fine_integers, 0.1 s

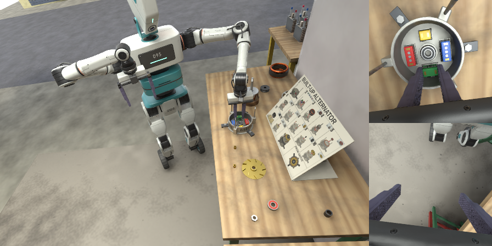R 332 -167 277, 0 0 -100, 0 100 0, 128. L 493 318 33, 0 0 -100, -38 -92 0, 31. Base. Camera 1207 -165 887, -69 15 -71, 37 92 -16
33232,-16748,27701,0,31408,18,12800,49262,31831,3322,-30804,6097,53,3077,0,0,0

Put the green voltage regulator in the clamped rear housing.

33228,-16747,27697,2,31410,18,12800,49260,31831,2422,-30805,6094,25,2082,21,0,0
